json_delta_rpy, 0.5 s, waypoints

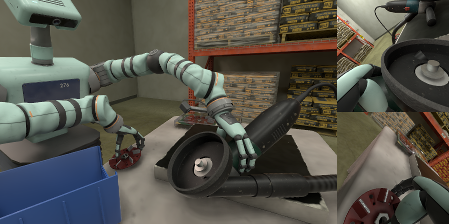R 422 94 768, 0 -2 -100, 27 96 -2, 74, tips 13 -7 104, 18 78 106, 4 81 105. L 774 87 841, 7 -8 -99, -87 48 -10, 56, tips 0 -6 103, 21 -73 105, 6 -75 106. Camera 857 -287 1066, -54 79 -27, 83 56 -3

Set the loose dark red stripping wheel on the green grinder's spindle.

{"right": {"position": {"x": 3.2, "y": -2.9, "z": -7.4}, "rotation": {"roll": -5.0, "pitch": 1.2, "yaw": -0.1}, "grip": 0.97, "thumb": {"thumb_x": -0.1, "thumb_y": -0.9, "thumb_z": -0.7}, "index": {"index_x": 0.0, "index_y": 1.9, "index_z": 0.0}, "middle": {"middle_x": 0.0, "middle_y": 7.0, "middle_z": 0.0}}, "left": {"position": {"x": 0.4, "y": 0.9, "z": 3.0}, "rotation": {"roll": -0.1, "pitch": 0.0, "yaw": 0.2}, "grip": 0.51, "thumb": {"thumb_x": 11.4, "thumb_y": -46.1, "thumb_z": -13.1}, "index": {"index_x": -3.2, "index_y": 28.1, "index_z": -5.4}, "middle": {"middle_x": -1.2, "middle_y": 16.8, "middle_z": -2.4}}}
